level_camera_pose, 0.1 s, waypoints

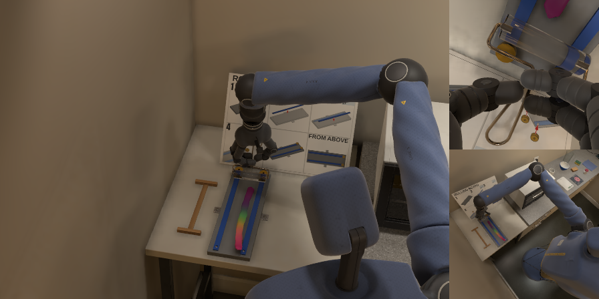R 92 1451 1726, 4 97 23, -98 8 -17, 0, tips 0 -12 159, 15 6 159, -15 11 161. Base. Camera 1527, 0 63 78, 100 0 0
R523863681504597523402508483000t500500500i500500500m500500500 B500500500

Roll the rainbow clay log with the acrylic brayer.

R522861677503598518402506482001t500503498i500502502m500494496
